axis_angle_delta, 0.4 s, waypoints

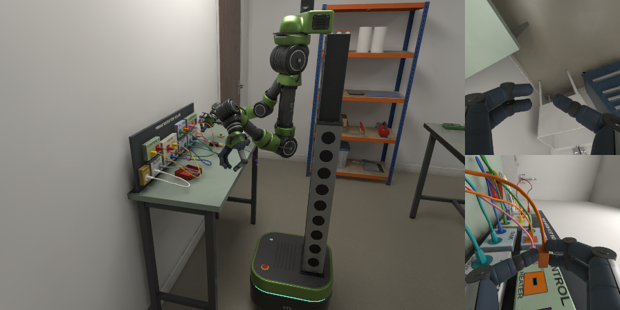R 625 -142 1036, 13 98 17, -15 -15 98, 7, tips 0 -12 129, 12 12 131, -12 12 131. L 253 518 1052, 10 28 -95, -85 52 7, 26, tips 0 22 129, 12 -21 131, -12 -21 130. Base. Camera -28 1545 1544, 24 -90 -37, -97 -26 0

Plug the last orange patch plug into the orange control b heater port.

right position: 2.4 0.0 -1.0; rotation: 0.22 0.02 0.98 1.5; gripper: 0.0; thumb: 0.0 0.4 -0.2; index: 0.0 -0.3 -0.1; middle: 0.0 -0.4 -0.2
left position: 0.0 0.0 0.0; gripper: 2.6; thumb: 0.0 -0.1 0.0; index: 0.0 0.0 0.0; middle: 0.0 0.0 0.0
base: 0.0 0.0 0.0
